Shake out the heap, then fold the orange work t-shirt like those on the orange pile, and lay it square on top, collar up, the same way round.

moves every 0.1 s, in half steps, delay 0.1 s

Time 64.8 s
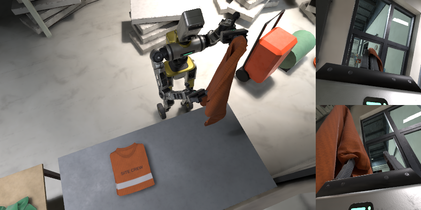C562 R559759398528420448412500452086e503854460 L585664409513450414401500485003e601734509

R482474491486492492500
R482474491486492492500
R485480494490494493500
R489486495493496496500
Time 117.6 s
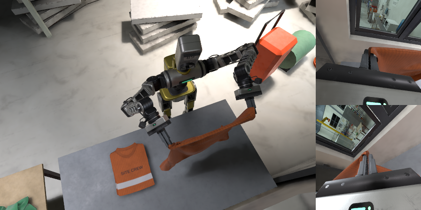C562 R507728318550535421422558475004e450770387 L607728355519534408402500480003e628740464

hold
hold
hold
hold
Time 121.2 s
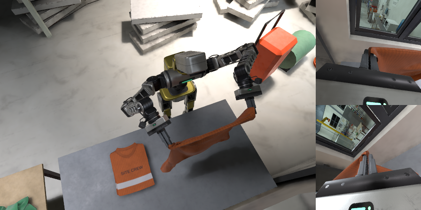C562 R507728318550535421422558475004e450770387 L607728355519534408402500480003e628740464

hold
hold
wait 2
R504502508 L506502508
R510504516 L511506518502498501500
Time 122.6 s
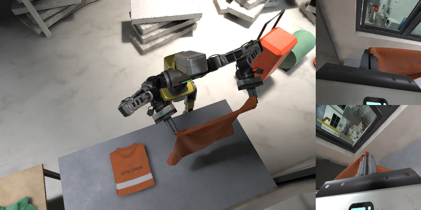C562 R516735339550534421422557475004e444773389 L616735376520534408402500479003e644751480

R503506572 L503506570e527532527
R499502563 L501502559e519526519
R498500539 L501500538e512516510
R505500504 L507500504
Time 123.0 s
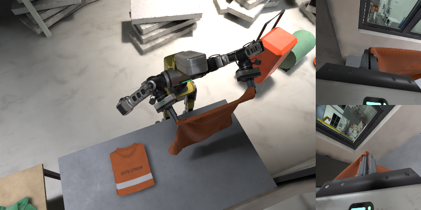C562 R516736353550534421422558475004e442772391 L617736391520534408402500479003e649757484

R534496416499500497500 L532496416498498499500
R566494328495500496500e566504458 L564494327494498498500
R574500301493500496500e581500456 L574500301492500498500
R560500334493502496500 L564502334492500498500
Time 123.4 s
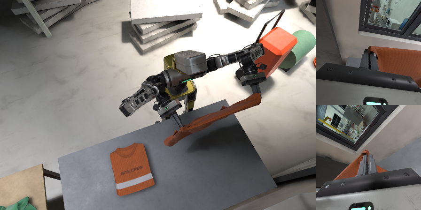C562 R526736330551533421423558474004e454772384 L626735368520533408402500479003e646756468

R546494372491502495500 L550494371490498497500
R543492381491502495500 L545492382490498497500
R541500383493502496500 L544500386492500498500
R532508411492502498500 L534508412492500498500
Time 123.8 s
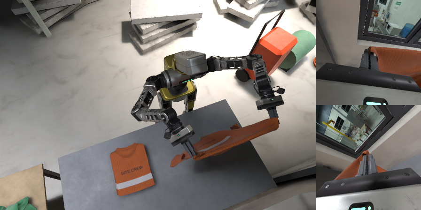C562 R537735301552528419425560472004e472770379 L637735339520528406402500479003e637757448

R517512451492502498500 L520514450492498498500
R503522482 L508524481
R498554499500500500500 L502554501500498500500e524514516
R494616513509500505500e434564490 L498616514510498503500e546526535
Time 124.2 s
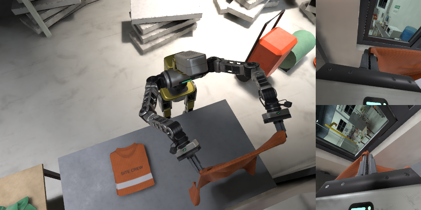C562 R540739291552525418425559471004e476772378 L641738329521524405402501479003e635760444

R488668524514500509500e418580495 L492666525517500505500
R480692544519500512500 L484692545524500505500
R471700573525500514500 L473700573527500506500
R464704596526500517500 L466704596529500507500
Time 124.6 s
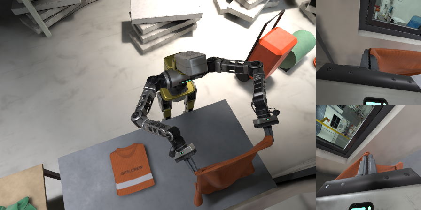C562 R537776299549537421421557477004e455792378 L638776336520537409402501479003e649771456

R454712620528498517500 L458712621533500508500e546554562
R444720640530500518500 L450722641536498507500e541556565
R440716651531500520500 L444716652536498507500e531558556
R440704651533500521500 L444702652537498509500e522558543
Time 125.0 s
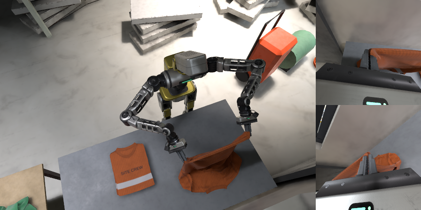C562 R527822326544558431414550488004e435805391 L628822364518558421402501479003e658784469

R446682640531500520500 L450682640537500509500e513554527
R451660625530500520500 L455660626536500507500e510548516
R464610587522502515500 L470610589525498506500e501534503
R482548538512502508500 L488548540
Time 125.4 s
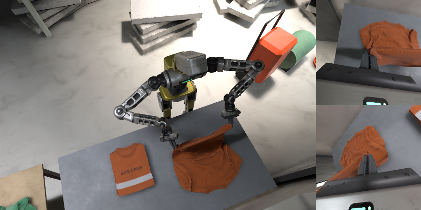C562 R516859354535577446408540497004e427810400 L617859392513577438402500479003e660794473

L497512510504500499500
hold
hold
hold
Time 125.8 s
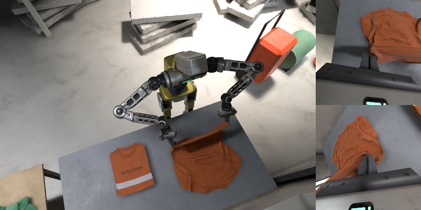C562 R515862357533579448408538499004e427810400 L616862395513579440402500479003e660794473

hold
hold
hold
hold
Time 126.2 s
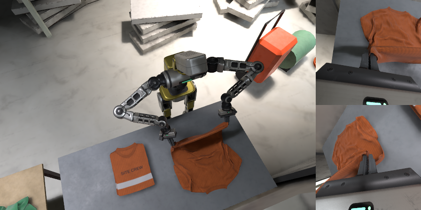C562 R515862357533579448408538499004e427810400 L616862395513579440402500479003e660794473

hold
hold
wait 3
R496510507501500503500 L500508506502498501500
R493520517505500506500 L497520516506498502500
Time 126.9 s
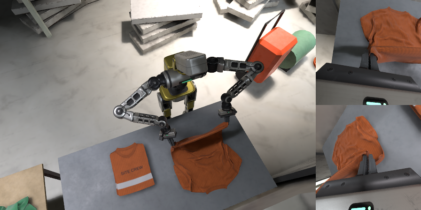C562 R515862357533579448408538499004e426810400 L616862395513579440402500479003e660795473

R488530526508500507500 L492530527510500501500
R484538533510502507500 L489538534512500502500
R482540536510502507500 L488540538514498502500
R482540538510500509500 L488542540514498502500
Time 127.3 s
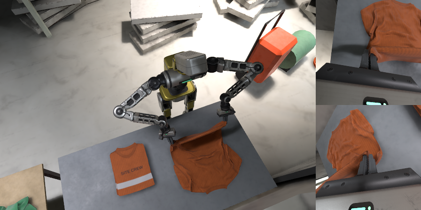C562 R513868362531583453406535500004e426811400 L615868400512582445402500479003e660796473

R482540538512500510500 L488540540514500502500
R481540540512502510500 L487540542514500502500
R481538540512502510500 L487538542514498502500e499524502
R481538540512502508500 L487538542514498502500
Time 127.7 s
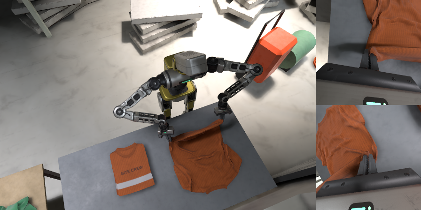C562 R510877371526588460405530503004e426813402 L612877408510588453402500479003e660799472

R481536540510500507500 L486536544514500502500
R481536542510500509500 L484536543514500502500
R480534544512502510500 L486534544514498502500
R480534544512502510500 L486534546514498502500
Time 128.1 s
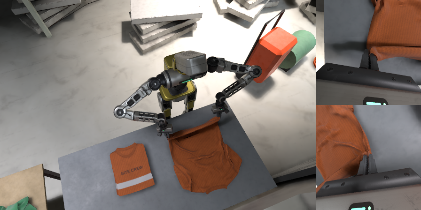C562 R506885380521592467403524505004e425814403 L608884418508592462402500479003e660804472

R480534544512500510500 L486534546512500502500e497532510
R480532544510500507500 L486532546512500502500e496530507
R480532544510500507500 L485532548512498502500
R478532543510502509500 L484530545512498502500
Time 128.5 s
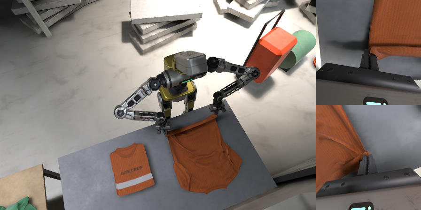C562 R502892390516596475402518507004e425817404 L604892428506596472402500479003e660810473

R478530545510502509500 L485530548512500502500
R479528548510500507500 L485528550514500502500e496522505
R479528548510500507500 L485528550512500502500e495528511
R479526546510500509500 L486526546512500502500e495526509
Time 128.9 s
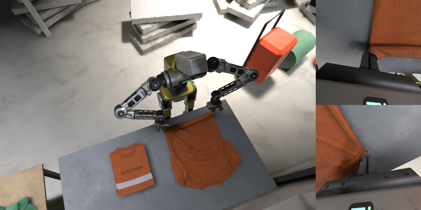C562 R498899400511598483401513508004e425819406 L601899439504598480402500479003e659815474

R482522536508500509500e505508497 L488520538510498501500e497518503
R487516527506502506500 L491514529508498500500
R491508514 L497508516
L500504506
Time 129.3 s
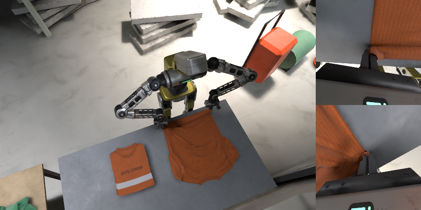C562 R495903408508599488401509509004e425820406 L598902446503599486402500478003e658817475

R496502501501500503500
hold
hold
hold
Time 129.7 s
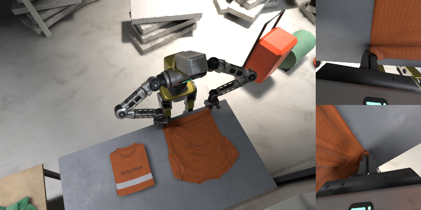C562 R495903408508599488401509509004e425820406 L598903446503599486402500478003e658818475

E501502
E505514
E510532
E513543
E510535
